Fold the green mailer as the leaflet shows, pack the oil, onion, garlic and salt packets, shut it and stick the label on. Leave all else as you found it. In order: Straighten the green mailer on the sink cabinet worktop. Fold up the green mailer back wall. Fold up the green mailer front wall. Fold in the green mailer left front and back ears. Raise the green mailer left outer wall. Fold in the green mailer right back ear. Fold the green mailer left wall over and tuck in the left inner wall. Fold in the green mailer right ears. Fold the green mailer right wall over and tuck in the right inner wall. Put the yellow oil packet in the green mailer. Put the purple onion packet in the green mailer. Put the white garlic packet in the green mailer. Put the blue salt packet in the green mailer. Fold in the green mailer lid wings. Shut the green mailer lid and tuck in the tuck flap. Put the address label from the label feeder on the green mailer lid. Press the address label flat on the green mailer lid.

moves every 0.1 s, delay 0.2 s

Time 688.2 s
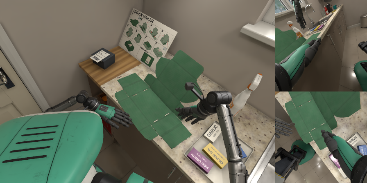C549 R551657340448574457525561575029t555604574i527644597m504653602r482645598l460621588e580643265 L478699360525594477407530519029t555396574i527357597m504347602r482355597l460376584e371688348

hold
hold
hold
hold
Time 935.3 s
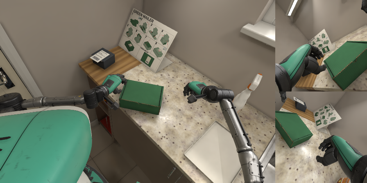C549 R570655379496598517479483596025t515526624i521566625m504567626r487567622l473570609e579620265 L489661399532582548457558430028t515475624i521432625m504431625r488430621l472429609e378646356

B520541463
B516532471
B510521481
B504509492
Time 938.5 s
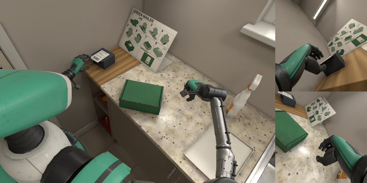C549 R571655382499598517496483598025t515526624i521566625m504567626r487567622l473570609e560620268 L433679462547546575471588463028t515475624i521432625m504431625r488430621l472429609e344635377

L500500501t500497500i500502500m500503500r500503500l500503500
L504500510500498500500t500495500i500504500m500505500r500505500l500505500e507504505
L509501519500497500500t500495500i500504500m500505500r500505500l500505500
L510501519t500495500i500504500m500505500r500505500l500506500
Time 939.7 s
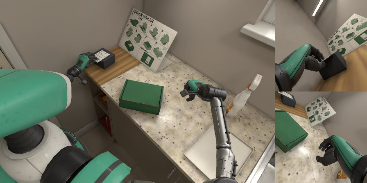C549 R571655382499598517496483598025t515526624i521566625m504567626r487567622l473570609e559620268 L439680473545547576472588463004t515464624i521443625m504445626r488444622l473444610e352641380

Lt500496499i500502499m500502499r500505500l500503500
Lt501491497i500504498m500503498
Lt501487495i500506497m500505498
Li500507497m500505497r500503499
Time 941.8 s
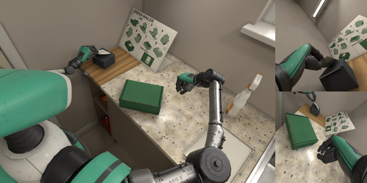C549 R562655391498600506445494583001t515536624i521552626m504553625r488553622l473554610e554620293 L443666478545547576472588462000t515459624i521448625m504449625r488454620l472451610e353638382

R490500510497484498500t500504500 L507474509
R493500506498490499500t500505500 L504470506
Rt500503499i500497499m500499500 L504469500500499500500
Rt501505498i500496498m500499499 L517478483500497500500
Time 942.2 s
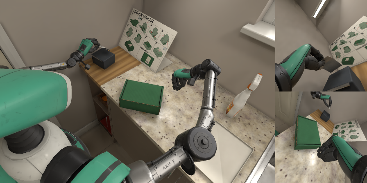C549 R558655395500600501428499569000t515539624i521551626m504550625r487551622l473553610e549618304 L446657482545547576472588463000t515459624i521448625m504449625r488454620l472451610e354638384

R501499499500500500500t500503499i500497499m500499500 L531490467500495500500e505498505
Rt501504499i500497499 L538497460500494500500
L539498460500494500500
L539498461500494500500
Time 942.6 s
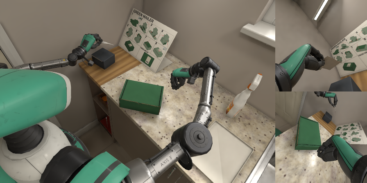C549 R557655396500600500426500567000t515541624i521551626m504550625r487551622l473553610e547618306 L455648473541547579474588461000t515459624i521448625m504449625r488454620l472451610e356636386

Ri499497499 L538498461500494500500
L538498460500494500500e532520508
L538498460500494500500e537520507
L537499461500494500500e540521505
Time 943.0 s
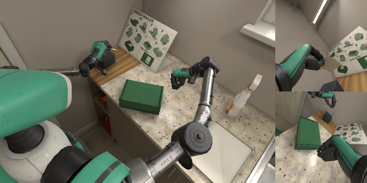C549 R558655396500600500426500567000t515541624i521551626m504550625r487551622l473553610e547618306 L469647458534547582477588459000t515459624i521448625m504449625r488454620l472451610e364643388

L535500463500494500500e542521502
L533501466500495500500e541519499
L530502469500495500500e540516497
L528503470500495500500e539514495
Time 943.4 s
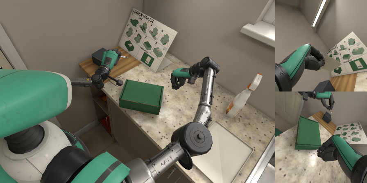C549 R558655396500600500426500567000t515541624i521551626m504550625r487551622l473553610e547618306 L486647439526547585481588457000t515459624i521448625m504449625r488454620l472451610e385654389

L528503471500496500500e539512493
L529503471500496500500e540510491
L529504470500496500500e541508489
L529504470500496500500e540507487
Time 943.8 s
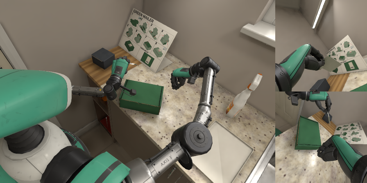C549 R558655396500600500426500567000t515541624i521551626m504550625r487551622l473553610e547618306 L498648425520547586484588456000t515459624i521448625m504449625r488454620l472451610e403659385

L528504470500496500500e540505485
L528505471500495500500e540503483
L529505471500495500500e539501481
L529504470499496500500
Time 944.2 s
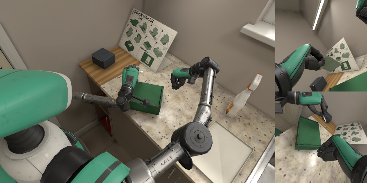C549 R558655396500600500426500567000t515541624i521551626m504550625r487551622l473553610e547618306 L510650412514546588487588455000t515459624i521448625m504449625r488454620l472451610e420661378

L526503472499497500500
L516501482500498500500
L505500494
hold
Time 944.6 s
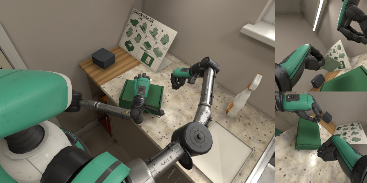C549 R558655396500600500426500567000t515541624i521551626m504550625r487551622l473553610e547618306 L521652399508547588490588454000t515459624i521448625m504449625r488454620l472451610e434661369

hold
hold
R500500499
L501500500
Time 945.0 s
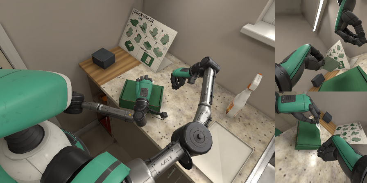C549 R557655396500600500426500567000t515541624i521551626m504550625r487551622l473553610e547618306 L521652399508547588490588454000t515459624i521448625m504449625r488454620l472451610e434661369

Lt500489496r500499500
hold
hold
L500500500
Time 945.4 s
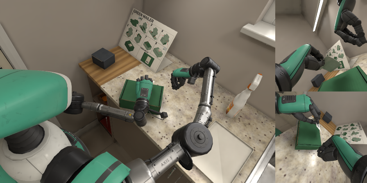C549 R558655396500600500426500567000t515541624i521551626m504550625r487551622l473553610e547618306 L522652399508547588490588454000t515459624i521448625m504449625r488454620l472451610e434661369

hold
hold
hold
hold
hold
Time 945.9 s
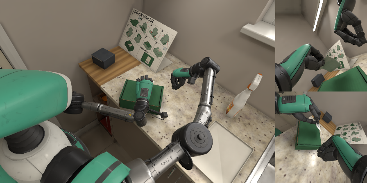C549 R558655396500600500426500567000t515541624i521551626m504550625r487551622l473553610e547618306 L522652399508547588490588454000t515459624i521448625m504449625r488453621l472451610e434661369

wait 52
Rt500503499i500497499
hold
hold
hold
hold
hold
hold
hold
hold
hold
hold
hold
hold
hold
L499507500
L499514500t500490497m500504498r500499500
L500517499
L500517497
L499515494
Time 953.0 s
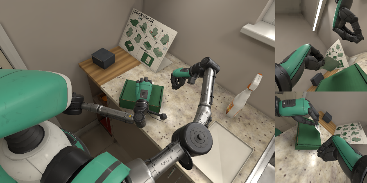C549 R557655396500600500426500567000t515541624i521551626m504550625r487551622l473553610e547618306 L522656399508547588490588454000t515459624i521448625m504449625r488453620l472451610e433662369

L498513492
L498512492
L498512492
L499512493e499502498
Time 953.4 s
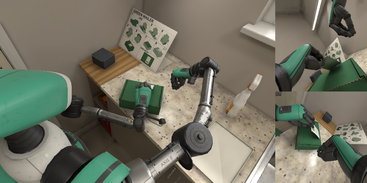C549 R558655396500600500426500567000t515541624i521551626m504550625r487551622l473553610e547618306 L521663396508547588490588454000t515459624i521448625m504449625r488452621l472451610e432665366

L499512494e500501499
L499512495e500501499
L499511495e500500499
L500506497
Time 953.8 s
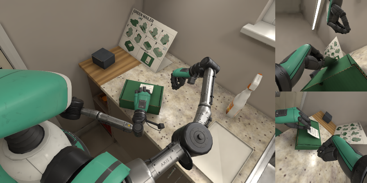C549 R558655396500600500426500567000t515541624i521551626m504550625r487551622l473553610e547618306 L520669394508547588490588454000t515459624i521448625m504449625r488452621l472451610e432666365

hold
hold
hold
hold
hold
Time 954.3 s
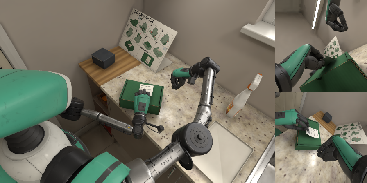C549 R558655396500600500426500567000t515541624i521551626m504550625r487551622l473553610e547618306 L520671393508547588490588454000t515459624i521448625m504449625r488452621l472451610e432666365

hold
hold
hold
hold
hold
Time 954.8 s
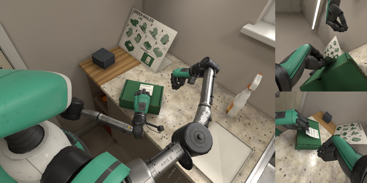C549 R557655396500600500426500567000t515541624i521551626m504550625r487551622l473553610e547618306 L520671393508547588490588454000t515459624i521448625m504449625r488452621l472451610e432666365

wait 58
Lt499490496i500508497r500499500
hold
hold
hold
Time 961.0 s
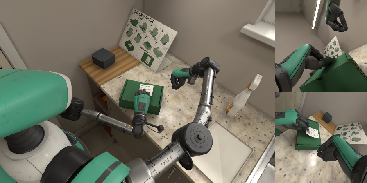C549 R558655396500600500426500567000t515541624i521551626m504550625r487551622l473553610e547618306 L520671393508547588490588454000t515459624i521448625m504449625r488452621l472451610e432666365

hold
hold
hold
hold
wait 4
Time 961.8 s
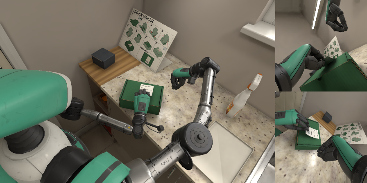C549 R558655396500600500426500567000t515541624i521551626m504550625r487551622l473553610e547618306 L520671393508547588490588454000t515459624i521448625m504449625r488451621l472451610e432666365

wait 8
Lm501505498
hold
hold
hold
hold
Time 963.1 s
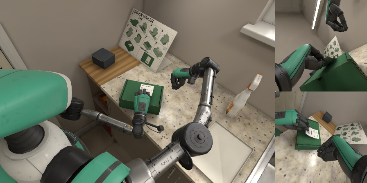C549 R558655396500600500426500567000t515541624i521551626m504550625r487551622l473553610e547618306 L520671393508547588490588454000t515459624i521448625m504449626r488451621l472451610e432666365

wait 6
Lt500490497m500505497
hold
hold
hold
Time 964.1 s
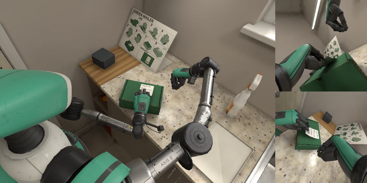C549 R558655396500600500426500567000t515541624i521551626m504550625r487551622l473553610e547618306 L520671393508547588490588454000t515459624i521448625m504449626r488451621l472451610e432666365

hold
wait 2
R482505511e496500505
R464511522e491502511
R456513526
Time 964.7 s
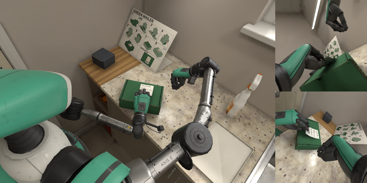C549 R557655396500600500426500567000t515541624i521551626m504549625r487551622l473553610e547618306 L520671393508547588490588454000t515459624i521448625m504449625r488451621l472451610e432666365

R457513524500501500500
R461514520
R466516515
R471515509 L500500499
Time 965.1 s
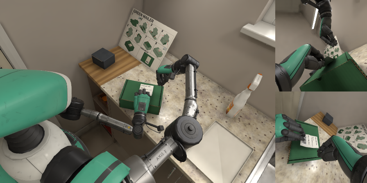C549 R539661408500600500426500567000t515541624i521551626m504549625r487551622l473553610e543620312 L520671393508547588490588454000t515459624i521448625m504449625r488451621l472451610e432666365

R476513505
R479513503
R481514502
R488513501 Lt501490496
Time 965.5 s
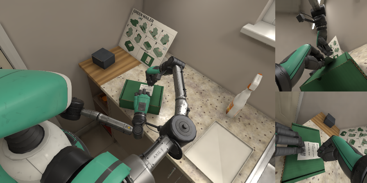C549 R527668412500600500426500568000t515541624i521551626m504549625r487551622l473553610e540624315 L520671393508547588490588454000t515459624i521448625m504449625r488451621l472451610e432666365

R496512500e500502500
R500511500
R501509500
R500506500
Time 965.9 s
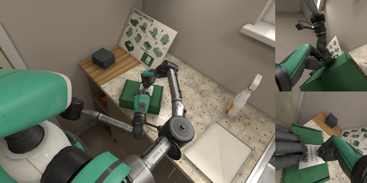C549 R523673412500600500426500568000t515541624i521551626m504549625r487551622l473553610e539626315 L520671393508547588490588454000t515459624i521448625m504449625r488451621l472451610e432666365

Rt501505498i499496498
hold
hold
R501509500 L500499500t501492498i499505498m501504498
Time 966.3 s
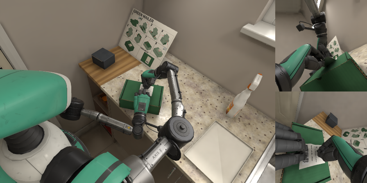C549 R523674412500600500426500568000t515541624i521551625m504549625r487551622l473553610e539626315 L520671393508547588490588454000t515460624i521449625m504449625r488451621l472451610e432666365

R501512501 L500497501t500497499i500502499m500501499
R501513501 L500496501t500501500i500499500m500499500l500499500
L501497501i500498500m500499500r500498500l500498500
L501497501t499501499i500497500m500498500r500497500l500497500
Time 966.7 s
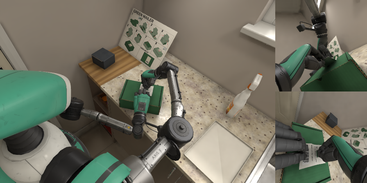C549 R523675413500600501426499568000t515540624i521550625m504548625r487551622l473553610e538627316 L520670393508547588490588454000t516461624i521449625m504448625r488451621l472451610e432666365

L501497500t499501499i500497500m500497500r500496500l500497500
L501497499t499504499i500493500m500492500r500492500l500493500
L500498497t499508499i500491500m500490500r500488501l500485500
L500498496t499507499i500492501l500488500
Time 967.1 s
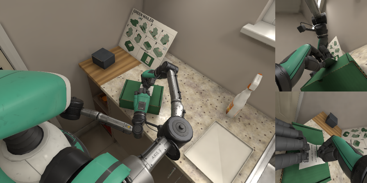C549 R523675413500600501426499568000t515540624i521550625m504548624r487551622l473553610e538627316 L520669393508547588490588454004t516465625i521446625m504446625r488448620l472447610e432665365

L500499495t499504499
L501499492
L500499490t498499499
L500498487t498497499
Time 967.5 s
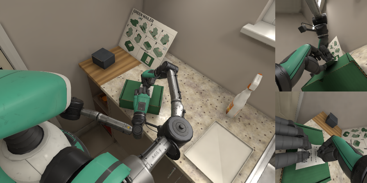C549 R523675413500600500426500568000t516540624i521550625m504548624r487551622l473553610e538627316 L520669392508546588490588454024t516476625i521437626m504437625r488437622l472434610e432666365

Rm500501500 L500498484t497496499
L500497479t498495499
L498498477499501500500
L489500481498502500500t501497501
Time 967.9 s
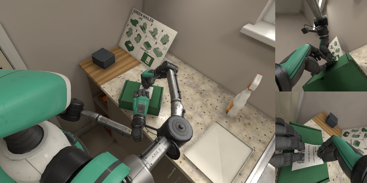C549 R522674413500600500426499568000t516540624i521550625m504548624r487551622l473553610e538627316 L519669387508546588490589455022t514474624i521437626m504437625r488436622l472434610e433666364

L477500484496503500500r500499500e478515498
L463498492495504500500e460524496
Ri500497499 L454496500494505500500e446527493
L449495505494505499500e439525489
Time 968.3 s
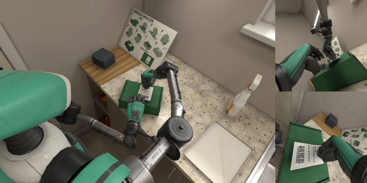C549 R522674413499600501426499568000t516541624i520550625m504549624r487551622l473553610e538627316 L509668378513551585488586451018t515470625i521437626m504437625r488436622l472434610e423673362

L448495506494506499500e438520486
L449496505494506500500e439509494
L453496504494505500500
L472497503497503500500
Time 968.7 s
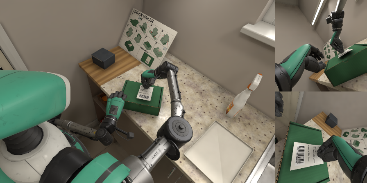C549 R522674413499600501426499568000t516541624i521550625m504549624r487551622l473553610e538627316 L490666379520558579484581444018t515470625i521437626m504436625r488436622l472434610e403681359

L491500502499501500500
hold
hold
hold
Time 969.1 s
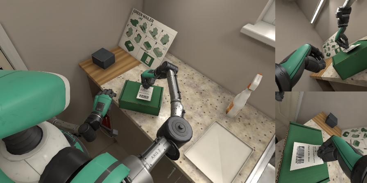C549 R522674413499600501426499568000t516541624i521550625m504549624r487551622l473553610e538627316 L479665379524562575481579441018t515470625i521437626m504436625r488436622l472434610e387680360

hold
L502501503
L502502505
hold
hold
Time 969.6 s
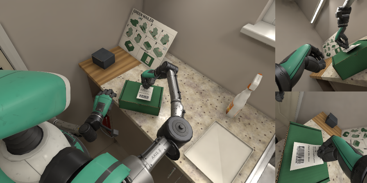C549 R522674413499600501426499568000t516541624i521550625m504549624r487551622l473553610e538627316 L479665379524561575481579441018t515470625i521437626m504436625r488436622l472434610e388680360

R502511500
R502503500
R501495499
R499491492
